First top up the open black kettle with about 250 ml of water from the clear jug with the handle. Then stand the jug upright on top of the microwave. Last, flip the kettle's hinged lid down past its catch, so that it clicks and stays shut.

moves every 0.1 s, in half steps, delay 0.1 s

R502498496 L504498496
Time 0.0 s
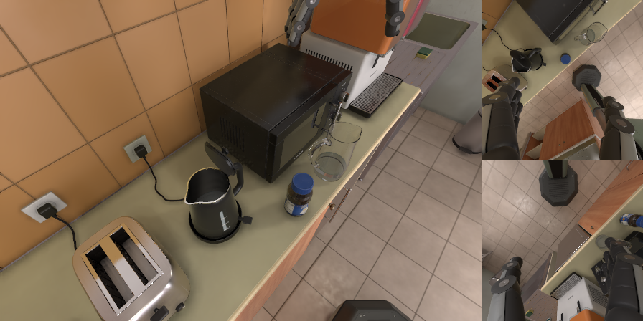C551 R652562343500600501400500501126t500425645i523574647m500574647r477574647e717491301 L535539345500600499600500499126t500576645i523426647m500426647r477426647e579485282

L502498498
L498502498500496500500
R504500498 L494510502500490500500
L490516506500484498500
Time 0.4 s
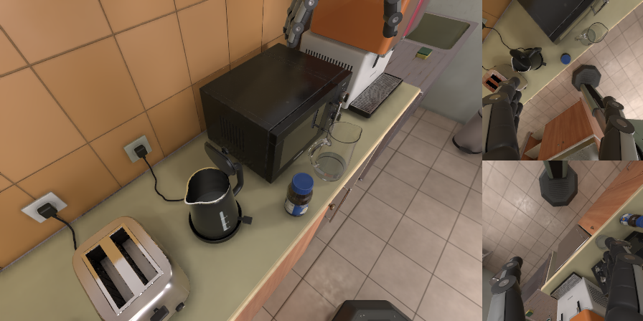C551 R651562343500600501400500501126t500425645i523574647m500574647r477574647e717491300 L535539345500600499600500501126t500576645i523426647m500426647r477426647e578485283

L482524508500478498500
L474532510500470498500e494516538
L468536510500464500500e492520546
L460542512500460502500e492524550
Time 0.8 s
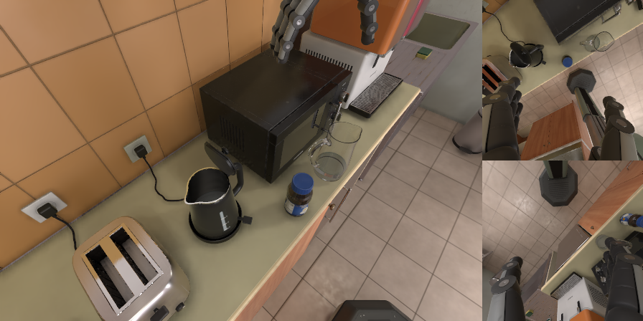C551 R652562343500600501400500501126t500425645i523574647m500574647r477574647e717491301 L530545348502600499598498520126t500576645i523426647m500426647r477426647e578487288

L452546512500454502500e492526552
L444548510500450504500e490532554
L436552505502446508500e491538562
L428554503502442512500e493544566
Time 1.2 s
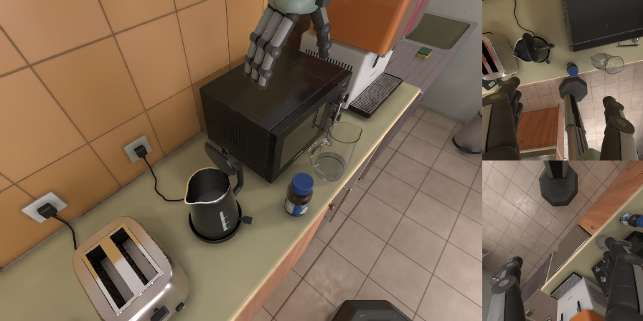C551 R652562343500600501400500501126t500425645i523574647m500574647r477574647e717491301 L518557351500600499584500554126t500576645i523426647m500426647r477426647e575492299

L424548501502440516500e491548564
L416544497504440520500e491556566
L412540493506442526500e493562566
L408532491506444530500e493566564
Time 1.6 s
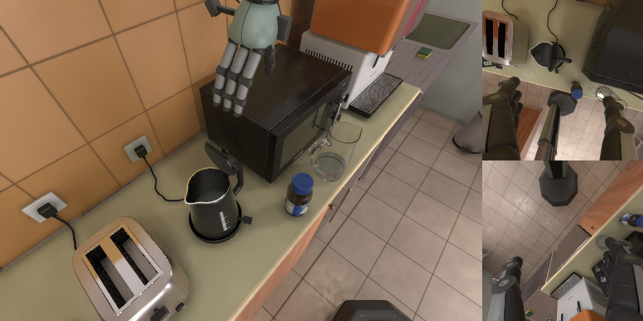C551 R652562343500600501400500501126t500425645i523574647m500574647r477574647e717491301 L499568351488599499551507586126t500576645i523426647m500426647r477426647e573503313

L408524489508446534500e491572562
L408514489510450538500e493576560
L412504493510454540500e494582554
L418494501510462542500e492582548
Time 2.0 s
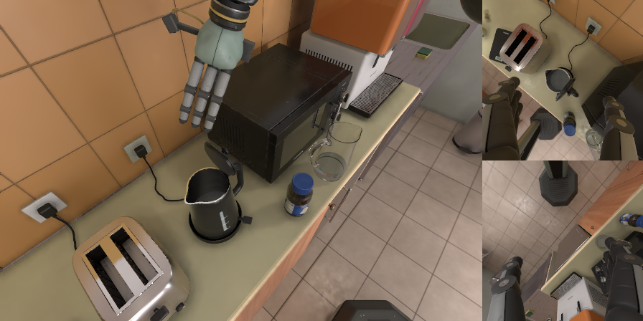C551 R652562343500600501400500501126t500425645i523574647m500574647r477574647e717491301 L477573350464593495510509599126t500576645i523426647m500426647r477426647e572518326

L426488509512470544500e494588546
L436482517512476544500e496592540
L448480530512484542500e496596534
L462482540512490540500e496594528
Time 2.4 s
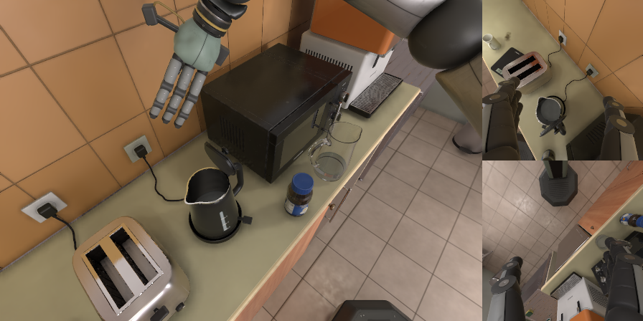C551 R652562343500600501400500501126t500425645i523574647m500574647r477574647e717491301 L462570352441580491488502599126t500576645i523426647m500426647r477426647e570536335

L474486552510498536500e496592520
L485494562510504532500e498594514
R502498496 L495502566508506528500e500584510
L505514568506510524500e498584506
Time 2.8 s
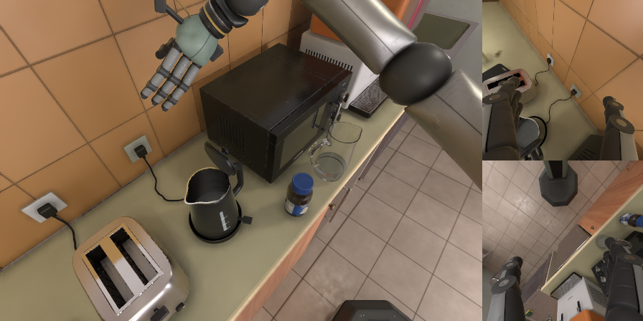C551 R652562343500600500400500501126t500425645i523574647m500574647r477574647e717492300 L454568366420560496487489598126t500576645i523426647m500426647r477426647e570556340

L515524570504514518500e496580500
L521536568502514514500e494574496
L525542564502514510500e498566494
L528548556500514506500e502560492
